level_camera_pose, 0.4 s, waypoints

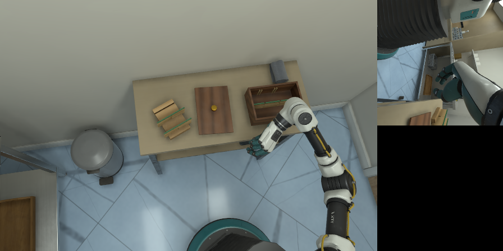R 277 1120 270, -63 78 1, -21 -16 -96, 17, tips 15 31 124, 24 63 125, 6 62 125, -10 40 66, -21 39 60. Base. Camera 2083, 3 95 30, 100 -3 0
R569780318437578501479484404017t500500500i500500500m500500500r500500500l500500500 B500500500

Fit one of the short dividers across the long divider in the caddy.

R552780323443582502446464424017t500501500i499500500m499500500
